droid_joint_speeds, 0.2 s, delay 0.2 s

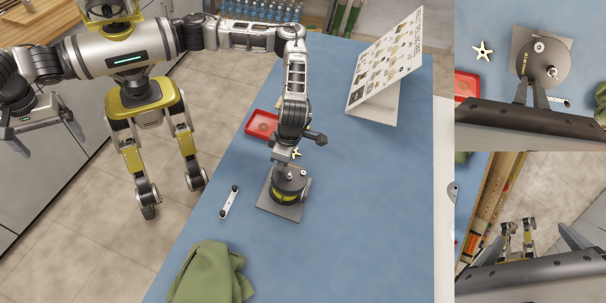R joints 138 53 -109 115 -56 97 -120, 344 -211 309, 0 0 -100, 0 -100 0, 110. L joints 94 57 -96 89 92 -87 75, 484 329 121, 0 0 -100, 69 -73 0, 13. Torso joints 377. Base. Camera 862 25 793, -57 21 -79, 36 93 -2

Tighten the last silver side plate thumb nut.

[-0.01, 0.00, -0.01, 0.01, -0.01, -0.01, 0.01, 0.00, -0.03, 0.00, 0.01, 0.00, -0.02, 0.01, -1.95, 1.00, 0.006, 0.000, 0.000, 0.00]
